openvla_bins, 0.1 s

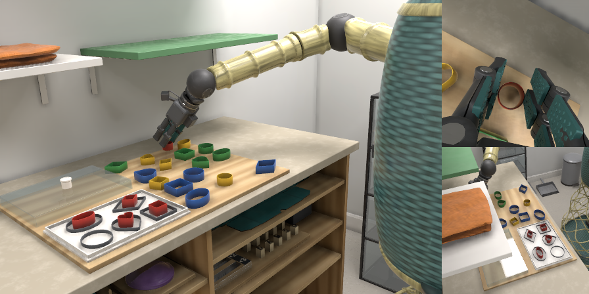R -177 -33 1415, -52 66 55, 50 -29 82, 35. Camera 469, -4 -95 -31

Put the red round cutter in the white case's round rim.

126 125 117 128 128 128 68
